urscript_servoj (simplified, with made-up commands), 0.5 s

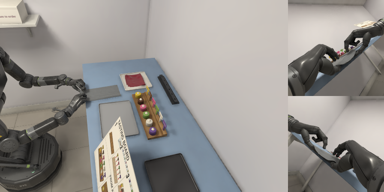R joints 19 14 -17 93 99 -28 -78, 562 -46 831, 60 61 -51, 36 36 86, 24, tips 15 27 124, 23 66 125, 6 66 125, -10 40 66, -21 39 60. L joints 19 15 -18 92 103 -28 -80, 563 46 829, 59 -62 -51, -36 37 -86, 20, tips 15 -31 124, 23 -66 125, 6 -66 125, -10 -40 66, -21 -39 60. Torso joints 233. Base. Camera 634 -1118 1770, 26 71 -66, 96 -29 7
right: servoj([0.3233, 0.2461, -0.2926, 1.6205, 1.7312, -0.4904, -1.3537])
right: rq_move(190)
right: set_thumb([0.015, 0.027, 0.124])
right: set_index([0.023, 0.066, 0.125])
right: set_middle([0.006, 0.066, 0.125])
right: set_ring([-0.010, 0.040, 0.066])
right: set_little([-0.021, 0.039, 0.060])
left: servoj([0.3387, 0.2630, -0.3112, 1.5993, 1.7925, -0.4920, -1.3921])
left: rq_move(201)
left: set_thumb([0.015, -0.031, 0.124])
left: set_index([0.023, -0.066, 0.125])
left: set_middle([0.006, -0.066, 0.125])
left: set_ring([-0.010, -0.040, 0.066])
left: set_little([-0.021, -0.039, 0.060])
set_torso([0.233])
set_base([0.000, 0.000, 0.0000])

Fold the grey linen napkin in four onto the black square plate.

right: servoj([0.3216, 0.2463, -0.2922, 1.6218, 1.7318, -0.4905, -1.3536])
right: rq_move(255)
right: set_thumb([0.017, 0.047, 0.118])
right: set_index([0.022, 0.054, 0.122])
right: set_middle([0.006, 0.056, 0.121])
right: set_ring([-0.010, 0.040, 0.063])
right: set_little([-0.021, 0.039, 0.057])
left: servoj([0.3364, 0.2671, -0.3111, 1.6054, 1.7912, -0.4911, -1.3865])
left: rq_move(231)
left: set_thumb([0.015, -0.035, 0.123])
left: set_index([0.023, -0.062, 0.125])
left: set_middle([0.006, -0.062, 0.125])
left: set_ring([-0.010, -0.040, 0.065])
left: set_little([-0.021, -0.039, 0.059])
